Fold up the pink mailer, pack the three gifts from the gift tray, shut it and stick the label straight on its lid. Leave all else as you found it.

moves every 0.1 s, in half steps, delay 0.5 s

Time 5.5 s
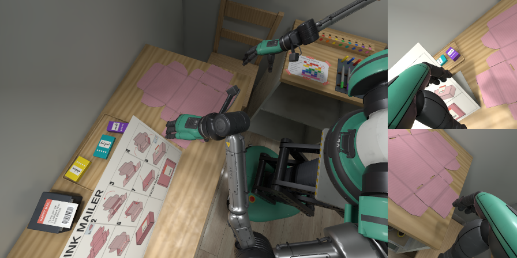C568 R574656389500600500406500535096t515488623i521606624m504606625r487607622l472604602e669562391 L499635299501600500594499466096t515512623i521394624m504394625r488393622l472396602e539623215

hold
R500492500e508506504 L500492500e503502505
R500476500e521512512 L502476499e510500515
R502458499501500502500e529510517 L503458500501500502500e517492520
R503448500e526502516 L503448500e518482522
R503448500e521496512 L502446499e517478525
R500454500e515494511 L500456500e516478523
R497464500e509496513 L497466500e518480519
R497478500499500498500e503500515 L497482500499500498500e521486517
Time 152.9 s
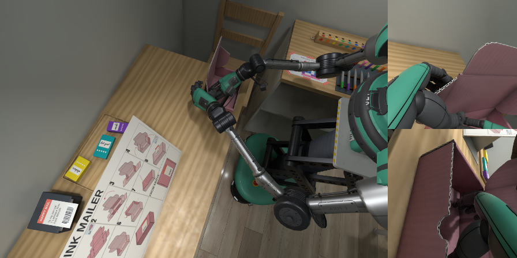C568 R536688373465589529431497427096t511489622i521604624m504607625r487607621l471593607e650650386 L517655358525552582594506468040t515481625i521426626m504426625r487425622l472423609e578642244

Rt508504501l501503498 L484502438
Rt508503501l502503498 L480504428
Rl502503498 L472504428500496498500
Rl501506498 L464504434500490496500
Rt508503501l500506498 L458508464498478494500
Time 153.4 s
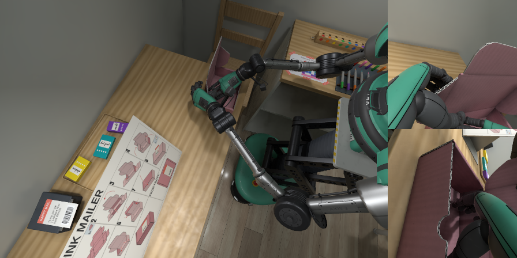C568 R536688373465589529431497428096t511489622i521604625m504607625r487607621l470592608e650650386 L516655357525552582594505467040t515481625i521426626m504426625r487425622l472423609e578642243

Ri501488503 L452510500496468492500
Rl499503499 L470508526496472492500
L500504538498488496500
Rl499502499 L526504532500502502500
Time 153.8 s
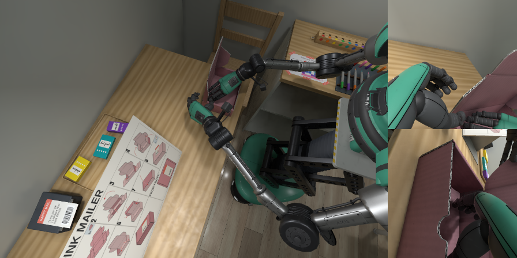C568 R536688373465589529431497428096t511489622i521604625m504607625r487607621l473595606e650651386 L512655342525552582595505468040t515481625i521426626m504426625r487425622l472423609e578638231

Rl498505497 L540506520500510506500
L544506518500516506500
L540506524500518504500
Rl497505497 L526504520500514502500
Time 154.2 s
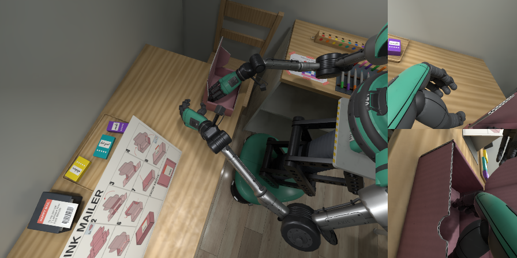C568 R536688373465589529431497428096t511489622i521604625m504607625r487607621l473601604e650651386 L504656339512552584599500486040t515481625i521426626m504426625r487425622l472423609e580641233

Rt509502501l496505497 L510502512
Rl496506497 Lt501503500
Lt502504500
Rl496506496
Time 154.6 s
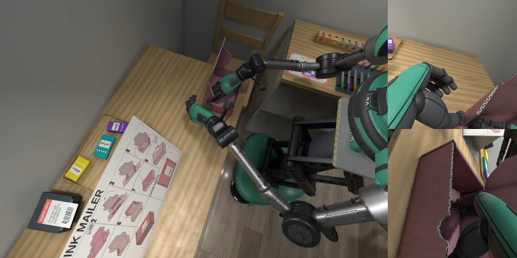C568 R536688373465589529431497428096t510489622i521604625m504607625r487607621l473602603e650651386 L512657343515553584598503480039t515480625i521426626m504426625r487425622l472423609e582642233

Rt510502501l496504497 Lt502505500
Rl496503498
Ri503487503l495504498 Lt502505500
hold
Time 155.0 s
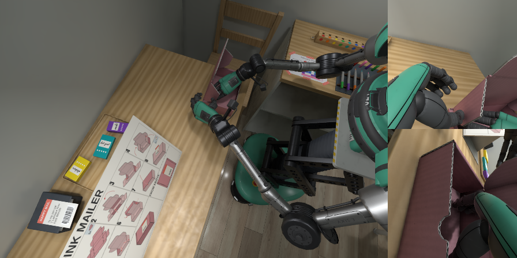C568 R536688373465589529431497428096t510489622i521604625m504607625r487607621l474603603e650651386 L516657345520553583597504474037t514478624i521426626m504426625r487425622l472423609e581642233

Lt502504501
Rl494503499
Rl494503498
Rt511502501l494502499
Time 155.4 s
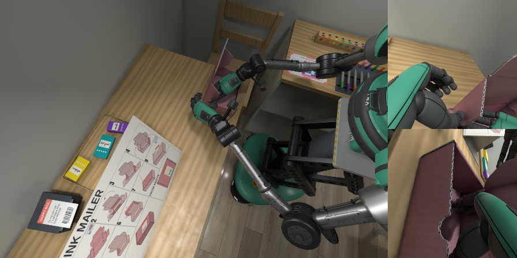C568 R536688373465589529431497428096t510489622i520604625m504607625r487607621l473604601e650651386 L516657345520553583596504474039t514480624i521426626m504426625r487425622l472423609e581642233

Rl494503497
Rl493504497
Rl493504497
Rl493504497
